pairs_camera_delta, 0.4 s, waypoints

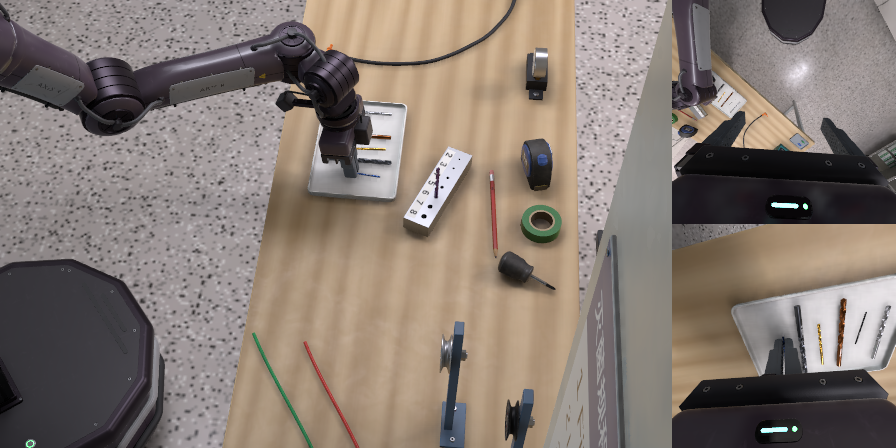R 25 -92 1843, 16 61 78, 22 -79 57, 3. L -226 -530 1669, 3 59 80, -54 -67 51, 110. Camera 2295, -3 -59 -80

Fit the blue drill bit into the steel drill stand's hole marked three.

R: position x=+2 y=-10 z=-12 rotation rx=-1.7 ry=-1.4 rz=-1.1 grip=+3 | L: position x=+0 y=+0 z=+0 rotation rx=+0.0 ry=+0.1 rz=+0.0
